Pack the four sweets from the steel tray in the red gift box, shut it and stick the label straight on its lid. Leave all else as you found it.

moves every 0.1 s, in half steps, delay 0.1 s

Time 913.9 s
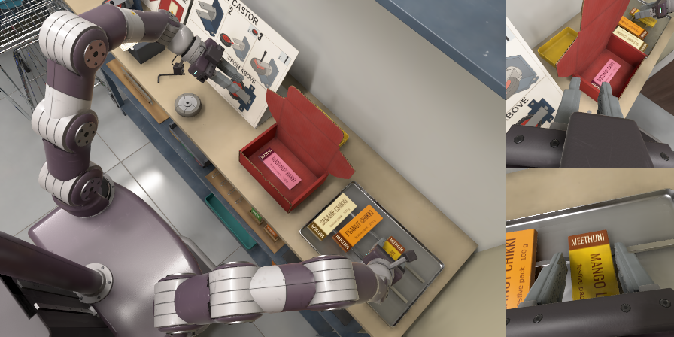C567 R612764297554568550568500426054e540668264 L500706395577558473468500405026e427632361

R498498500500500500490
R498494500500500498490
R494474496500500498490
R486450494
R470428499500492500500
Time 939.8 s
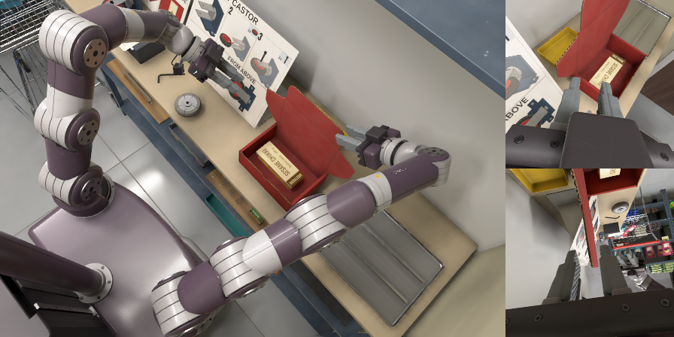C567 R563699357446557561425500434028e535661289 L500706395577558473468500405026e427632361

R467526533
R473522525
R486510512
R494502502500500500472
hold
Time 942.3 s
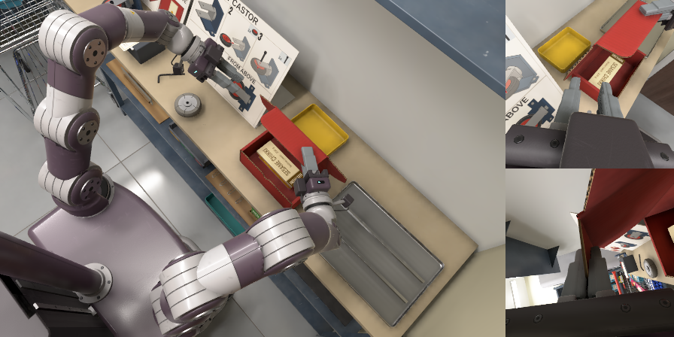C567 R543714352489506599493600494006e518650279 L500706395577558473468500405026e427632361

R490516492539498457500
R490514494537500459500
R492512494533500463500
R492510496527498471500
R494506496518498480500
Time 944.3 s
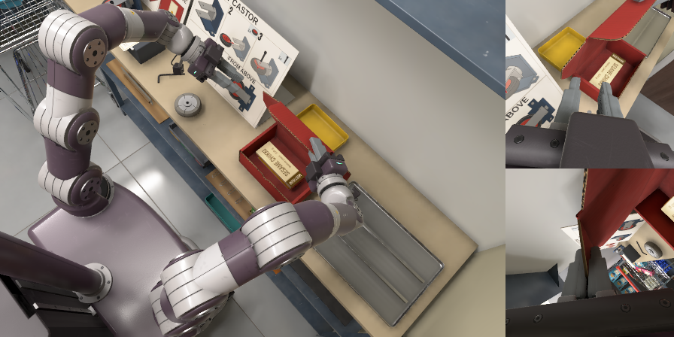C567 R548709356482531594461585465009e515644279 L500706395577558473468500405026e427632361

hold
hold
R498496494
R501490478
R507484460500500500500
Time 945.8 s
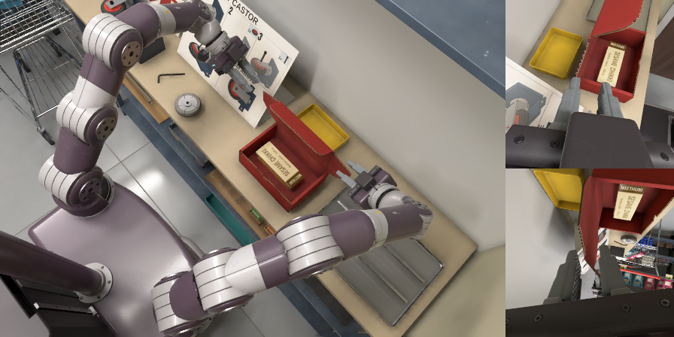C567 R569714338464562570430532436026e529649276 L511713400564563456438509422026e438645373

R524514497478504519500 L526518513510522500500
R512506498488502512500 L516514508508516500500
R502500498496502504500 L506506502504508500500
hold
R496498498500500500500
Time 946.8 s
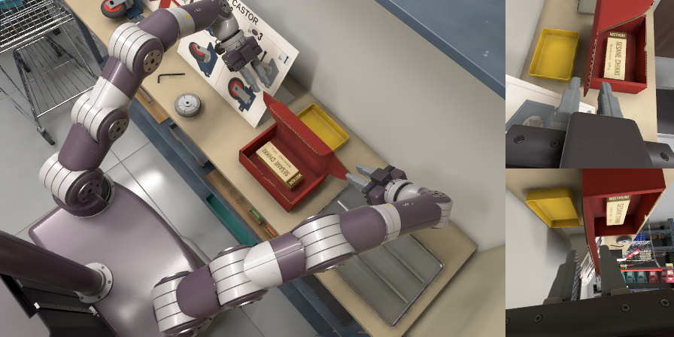C567 R574717338457566561426512434026e537659280 L516718403556567450426512434026e446656379

R484518518500502498500 L514518482
R481524524 L519524478500502500500
R479524522500500498500 L518524480502502498500
R482522520500500498500 L516522480
R486516514 L510516484
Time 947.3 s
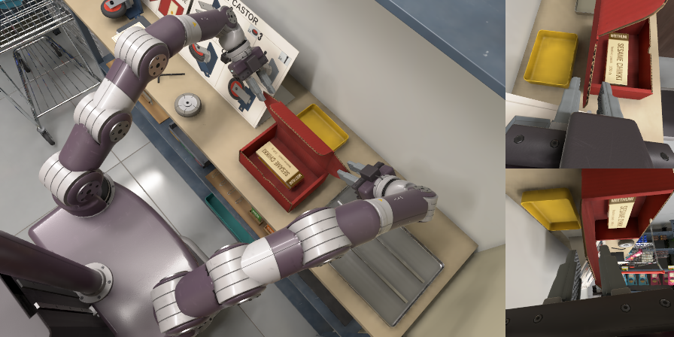C567 R570722343458567561425513435026e535659282 L521724399555566450425513435026e448658378

R490508506 L504506490
R496500502500502498497 L500500496500500500497
hold
R498496498500500500497 L498498500500500500497
R498498498
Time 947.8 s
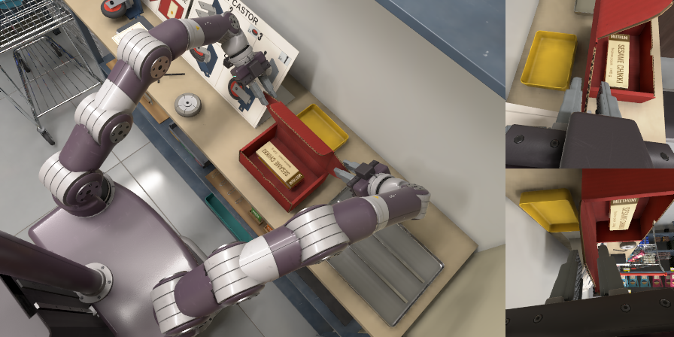C567 R569724344459567562425513435020e534659283 L522725397555567450425513435020e450658377

R498498500500500500497 L498498500500500500497
hold
R498498498500500500497 L496498498500500500497
R498498498
R496498498500500500497 L498498500502500500497
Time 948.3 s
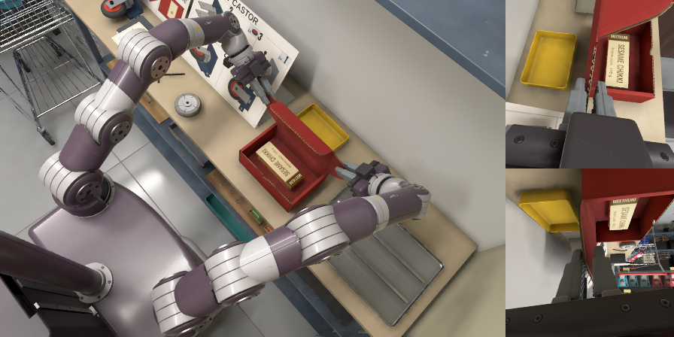C567 R569724344459567562425513435014e535659283 L522725397555567450425513435014e450658377

R496498500
R498498500500500500497 L498498498500500500497
hold
R498498498500500498497 L498498498500500500497
hold
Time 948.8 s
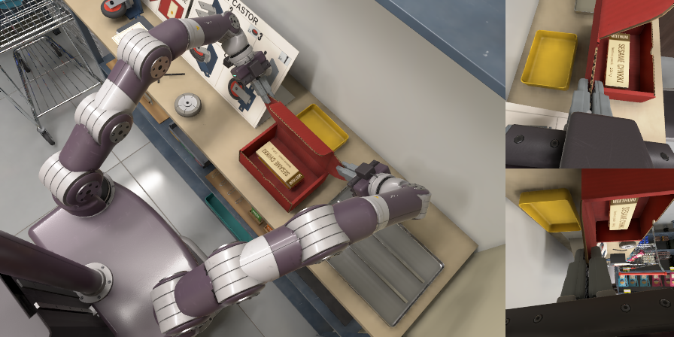C567 R569724344459567562425513435006e535659283 L522725397555567450425513435006e450658377

R496498498500502500500 L498498498500496498500
R494498498502512502500 L496498496498486498500
R490498496504524502500 L492500492496474498500
R486498494504534502500 L488500486496464496500
R482498492504540504500 L488500484496458496500
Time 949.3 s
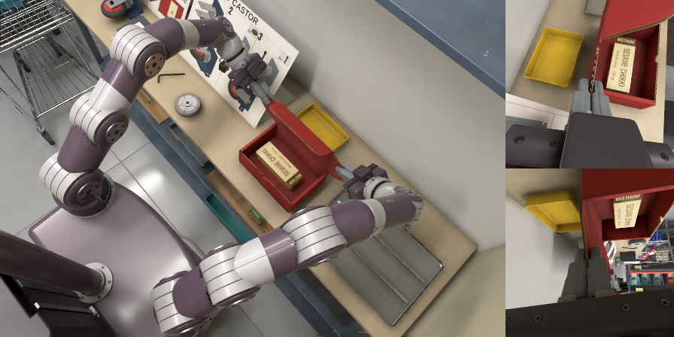C567 R568724344466566568417514445006e532655282 L522725396563565458436513425006e448654375

R482498494504544504500 L490500484494456498500
R480500496504544504500 L490500484494456498500
R480500498504544504500 L492500482494456496500
R480498500506544504500 L494500482496456496500
R480498502506544504500 L496500482496456498500
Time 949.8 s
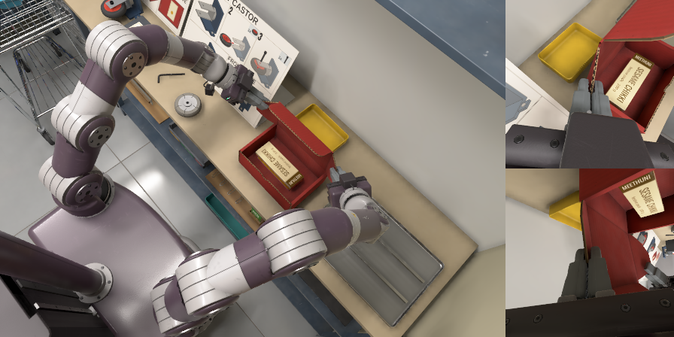C567 R564725342495562578402512484006e521644277 L519726393578561485472511405006e442642366

R480498502504544504500 L496502482494456498500
R480498502504544504500 L496502482494456496500
R480500504504544504500 L498500482494456496500
R482500506506544504500 L500500482496456496500
R482498506506544504500 L500500482496456496500
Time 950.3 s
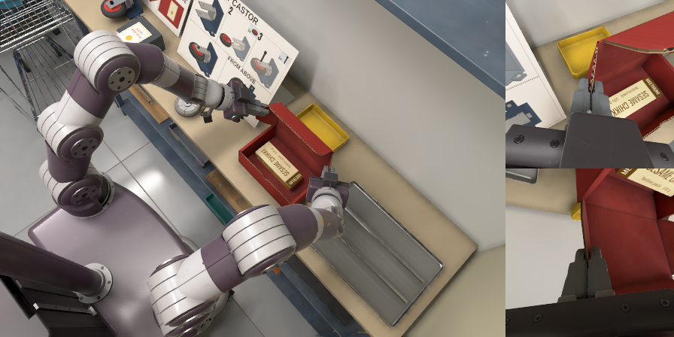C567 R560725343526559577404508526006e508638276 L519726389580558516514507401006e441636354

R482498506504544504500 L502500482494456498500
R482498508504544504500e470498503 L502500482494456496500e509504454
R482496510506544504500 L504500482496456496500
R482498512508544504500 L506500484496456496500
R482498512508544502500e475500527 L506502482496456494500
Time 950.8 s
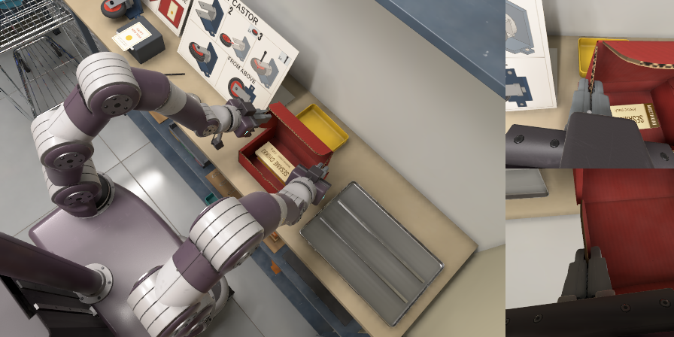C567 R556726344553557563423502564006e496638278 L521726384569557545553502415006e444636343

R482500508510540498500e485498536 L502504482500458490500e537512467
R476512495514530492500 L491516478506470484500
R468524483518516486500 L477526473512482480500
R466532479520506482500 L473534473515492478500
R469540475520500482500 L473542473515500478500
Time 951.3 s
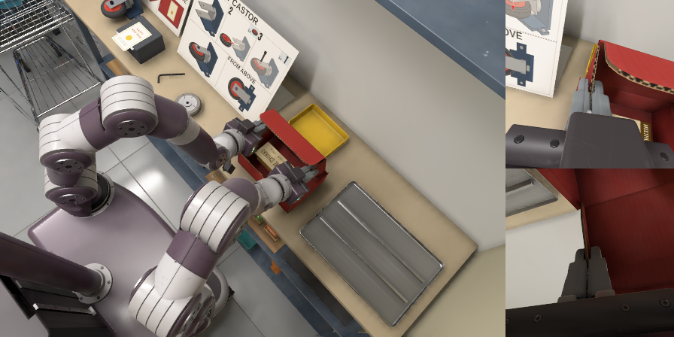C567 R551729343572545552443496582006e491641286 L518730379561545565574496433006e452641335

R473546477518496482500 L475548475515504478500
R476546479514492482500 L476548479516508482500
R486534484504486484500 L482534488516512492500
R494518488496484488500 L486520496512516502500
R496508494494490496500 L490510498506510506500
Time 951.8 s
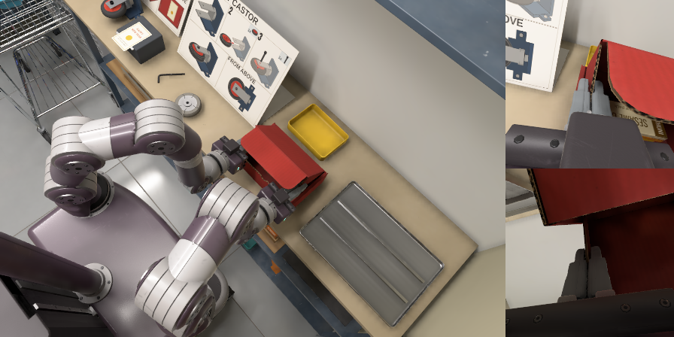C567 R546739338574526562436497577006e496656293 L513740375570527566569496428006e462656333

R496502498496496500500 L494504498
hold
hold
L498498500500500500500
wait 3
L498498498500500500514
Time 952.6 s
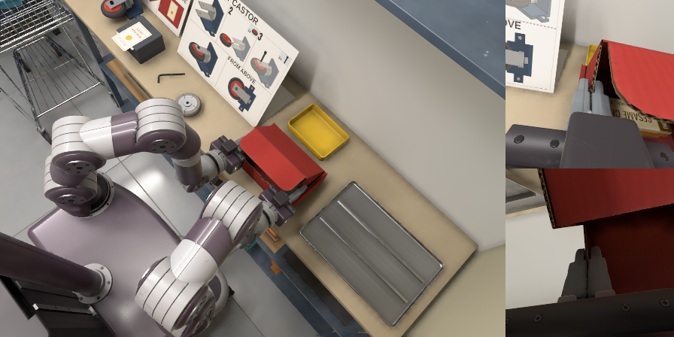C567 R546740337573526564434499575006e498657293 L512741375572526564567499426006e463657335

hold
hold
L484496488498502502500
L465490471498502502492
L449478463498506504500
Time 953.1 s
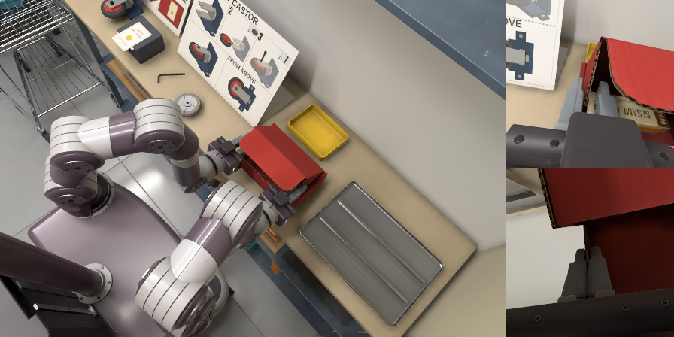C567 R546740337573526564434499575006e498657293 L510740373572528564567499425020e462656334

L441468461496512510500
L441456465492524520500
L447446467487536528500e368396515
L481440462485538532500
L523436453487538532500
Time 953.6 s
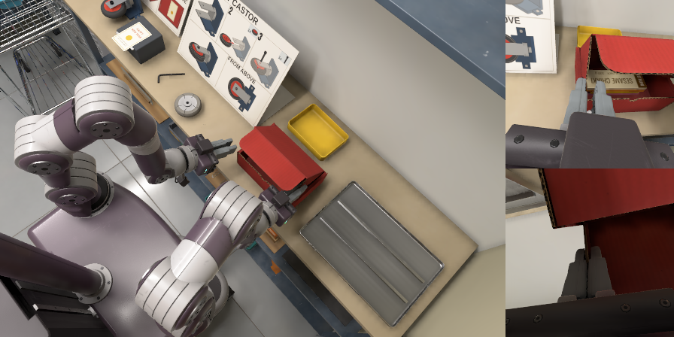C567 R546740337573526564434499575006e498657293 L496729362577545545549502413012e443638333

L555436445487534528500
L571438442487532526500
L579456440489528522500
L583480440494522518500
L585500440494518514500
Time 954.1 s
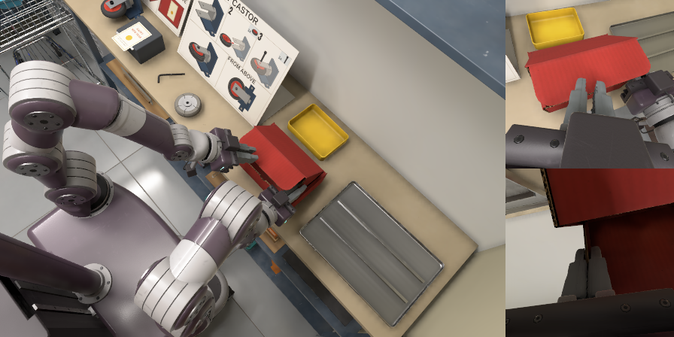C567 R545740337572527564434500575006e498657293 L513716348573566518523502403012e425625328

L579512440494514510500
L553522451496510506500
R498500500500500500514 L527532467
L507534478
L494534486
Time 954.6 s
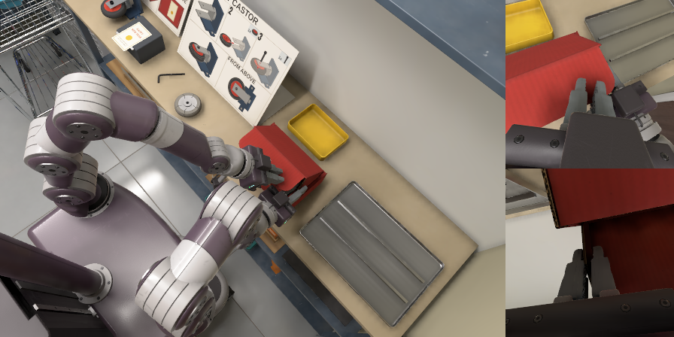C567 R545740337572527564434500575020e498657293 L528722336569572510514500401012e439629327

R484492488 L492522492
R469486471500498500492 L496510496
R473482457494490504500
R487480450490478508500 L498498498
R509482450486464512500e550446417 Le498500500
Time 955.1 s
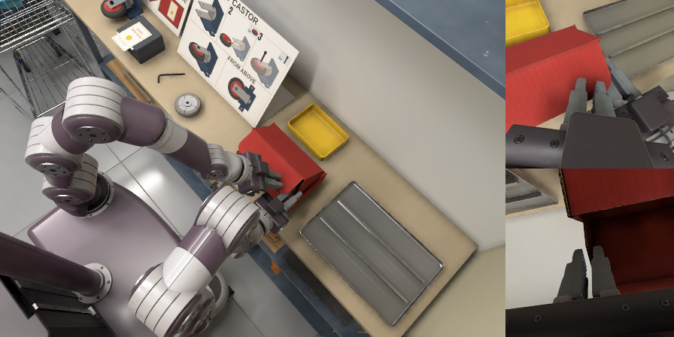C567 R541738330568530567430500572012e496653289 L527726335570571509514500401012e442632326

R531486457480452516500
R545494477478448513500
R548500499478448509500
R551504529478446505500
R555508555478446503500
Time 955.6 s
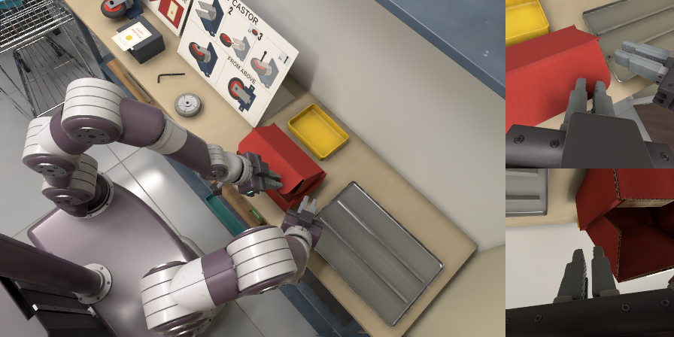C567 R550736325530549582406501534012e509642270 L527726335569571509514500401012e442632326

R554512571480446502500
R552512577480448502500
R550512581482448502500
R546512581484450500500 L498498500500502500500
R528516585484458500500
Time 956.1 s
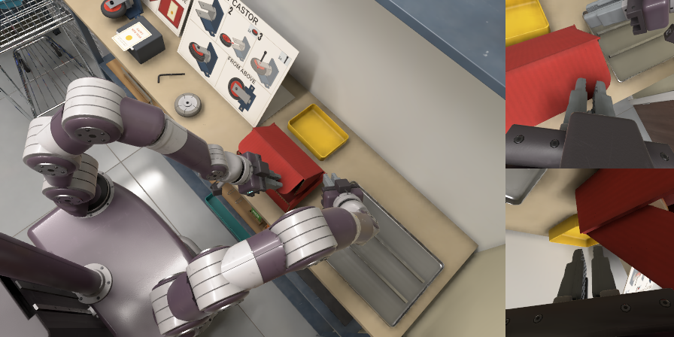C567 R566740345487565575402500483012e527651280 L527726335569571509514500401012e442631326

R508520588486468498500
R488524578492480498500
R477530555498490498500
R471534535
R469534523
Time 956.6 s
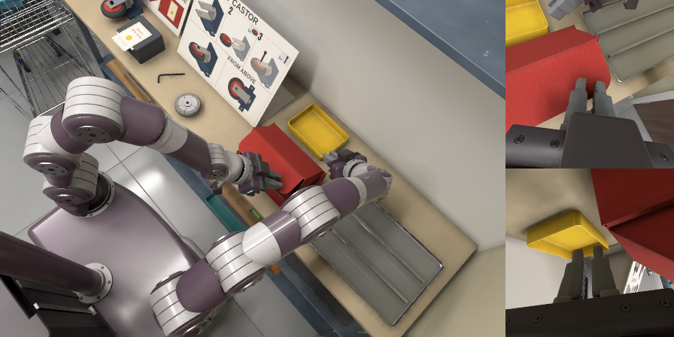C567 R566747364472572564408498461012e534667295 L527726335569571509513500401012e442631326

R472526509
R478514495
R486502494
R492500496
hold
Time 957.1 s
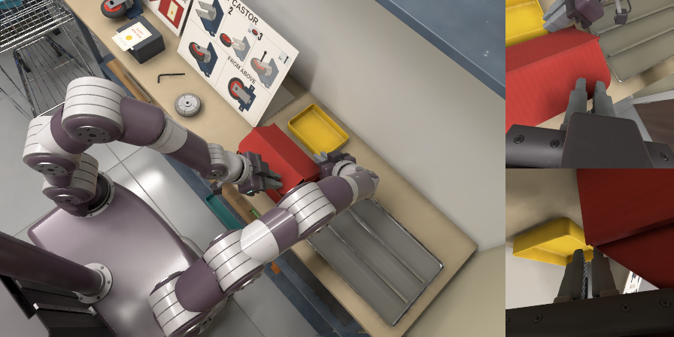C567 R561752365472571565408499461012e533668297 L527726335569572509513500401012e442631326

hold
hold
L504520506500500502500
L508544512500502504500
L508556512500502506500
L506556508500500510500
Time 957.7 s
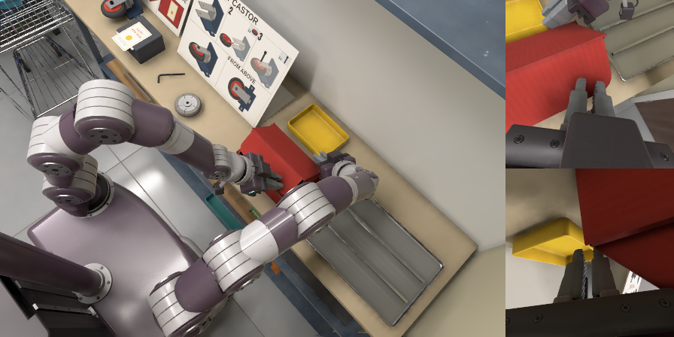C567 R561752365472571565408499461012e533668297 L528733336568573508512500401012e446634327

L502548504500500508500
L500540502500500504500
L496534500
L494532496500500502500
L492528496
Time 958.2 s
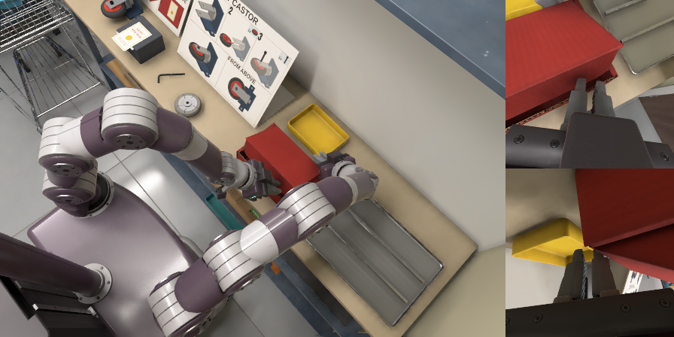C567 R561752365472571565408499461012e533668297 L528744337564576508512500401012e454640328

L492526494
L494518496
L496504498
L486496490
L476486481500500498500
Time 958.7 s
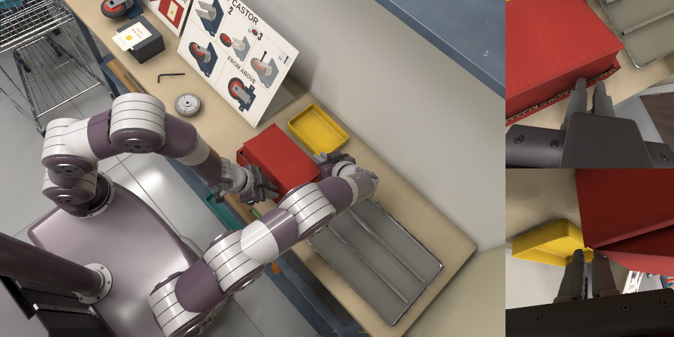C567 R561752365472571565408499461012e533668297 L526748335564577508512500401012e456643328

Re500504500 L486460494500500490500e480474496
L504434514502500482500
L517422534502500480500
L525422551503500478500
L530454567
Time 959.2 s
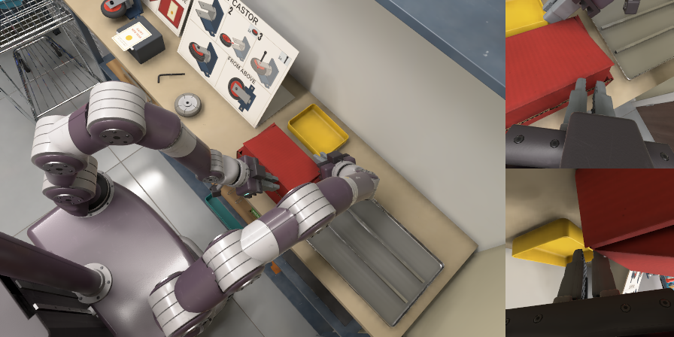C567 R561752365472571565408499461012e532669297 L527734338573568509512500401012e449636328

L532490577500500494500
L526508565
L517506544
L505502522502498500500
hold
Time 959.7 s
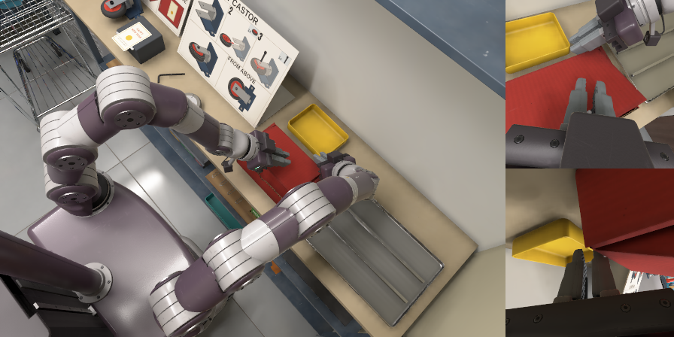C567 R561752365472571564408499461012e532669297 L534732354576564509512499401012e451638337

hold
hold
L492516496
L484536490
L482548488
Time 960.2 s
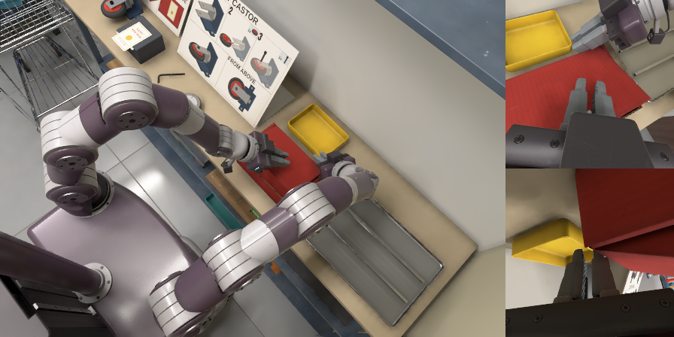C567 R561752365472571565408499461012e532669297 L533735354576564509512500401012e452639337

L484554488
L488550492
L490540496
L494530498
R498496500 L496522498
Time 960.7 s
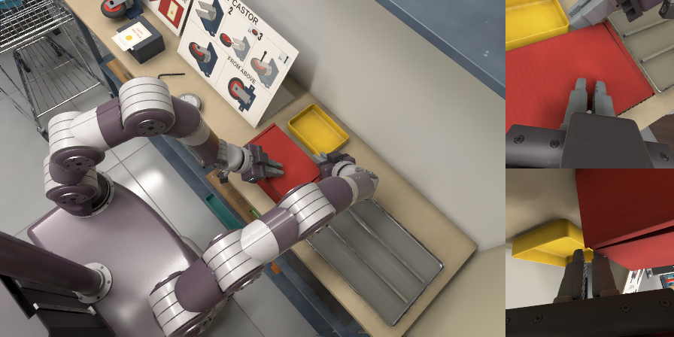C567 R561752365472571565408499461012e532669297 L530747352576564509512500401012e458646338

R504486502 L496512498
R510474502 L494502500
R510458494 L490488500
R508444484 L488468498
R507436478 L482444498
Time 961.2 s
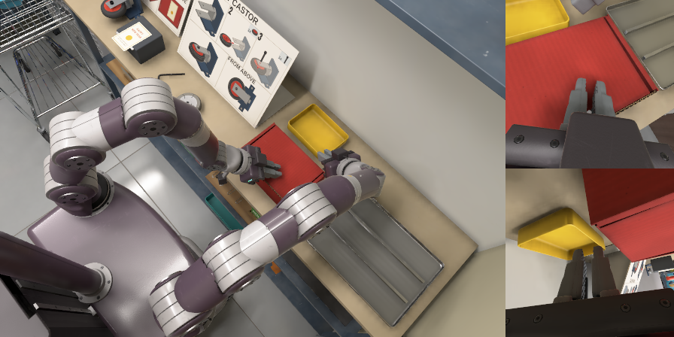C567 R564746365472571565408499461012e532666296 L529747351576564509512500401012e459647338

R505434476 L478436495
R502448482 L482446498
R502466490 L488464500
R502484496 L494482502
L498494500
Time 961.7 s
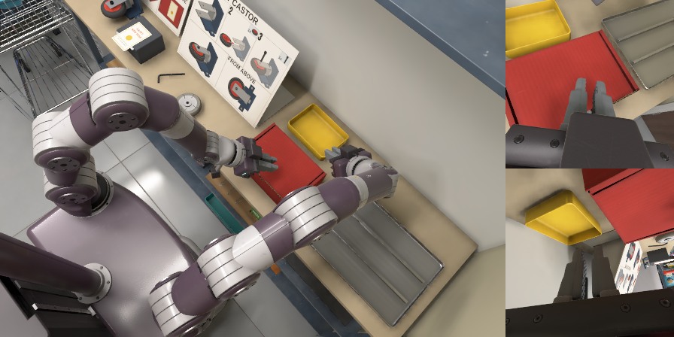C567 R565733360472571565408499461012e530658292 L526734351576564510512500401012e449637336

hold
hold
hold
hold
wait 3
R482494488502504500488 L480498516496494498512
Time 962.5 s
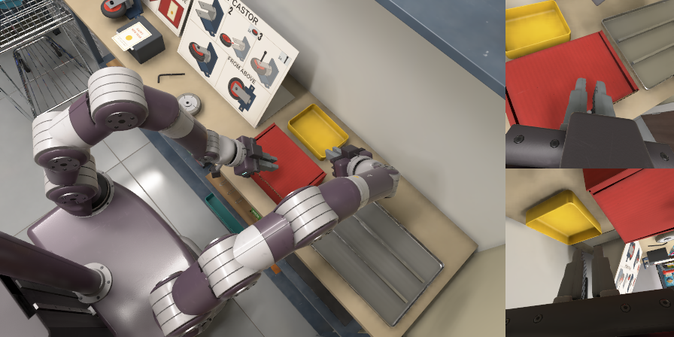C567 R565733360472571565408499461012e530658291 L526734351576564509512500401012e448637336

R467492471506508500500 L457496533490486494500
R451490457510514502500 L435494552486480492500
R441488447512516502500 L420494566484474492500
R439488443512516502500 L410496576480468490500
R443490447510516502500 L404496582478466487500
